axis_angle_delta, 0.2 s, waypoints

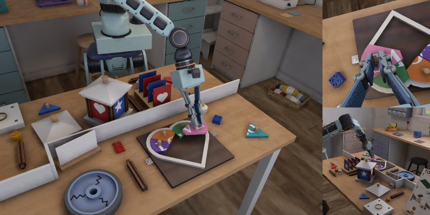R 665 167 83, 49 13 -86, 27 -96 1, 12. Base. Camera 1282 -181 674, -74 26 -62, 30 95 4

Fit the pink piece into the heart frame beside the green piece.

position: 0.4 -0.7 -1.8; rotation: -0.68 -0.61 -0.41 0.6; gripper: 0.0
base: 0.0 0.0 0.0
